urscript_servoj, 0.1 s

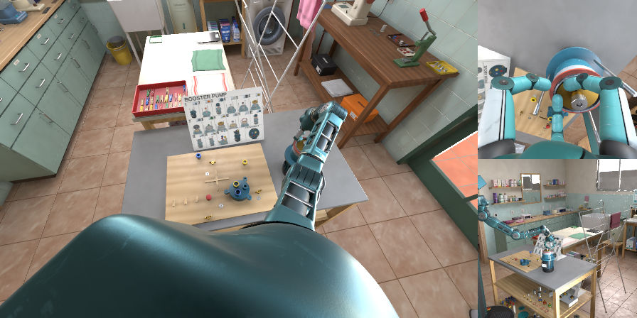R joints -4 48 58 26 -69 144, 684 95 229, 5 6 -100, -78 -63 -7, 24, tips 0 -20 136, 17 10 137, -17 10 136. Torso joints 764. Base. Head 34 57. Camera 88 39 866, 45 31 -84, 56 -83 0
servoj([-0.0708, 0.8387, 1.0068, 0.4488, -1.2101, 2.5163])
rq_move(214)
set_thumb([0.000, -0.020, 0.136])
set_index([0.017, 0.010, 0.137])
set_middle([-0.017, 0.010, 0.136])
set_torso([0.764])
set_base([0.000, 0.000, 0.0000])
set_head([0.5995, 0.9988])

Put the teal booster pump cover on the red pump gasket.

servoj([-0.0705, 0.8534, 1.0521, 0.4400, -1.2648, 2.5426])
set_index([0.018, 0.010, 0.137])
set_base([0.000, 0.000, 0.0003])
